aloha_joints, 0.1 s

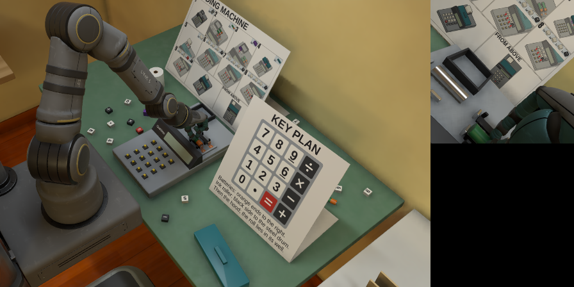R joints -44 32 -32 132 -12 -17 34, 450 72 75, 1 0 -100, 100 -1 1, 0, tips 13 31 105, 14 46 106, 5 36 62. Torso joints 586. Base. Camera -85 -705 1101, 41 52 -75, 80 -61 1
[-0.760, 0.564, -0.556, 2.310, -0.205, -0.288, 0.599, 0.00, 0.013, 0.031, 0.105, 0.014, 0.046, 0.106, 0.005, 0.036, 0.062, 0.586, 0.000, 0.000, 0.000]

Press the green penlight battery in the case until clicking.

[-0.754, 0.591, -0.547, 2.303, -0.200, -0.307, 0.603, 0.00, 0.013, 0.036, 0.104, 0.015, 0.042, 0.105, 0.005, 0.036, 0.062, 0.586, 0.000, 0.000, 0.000]
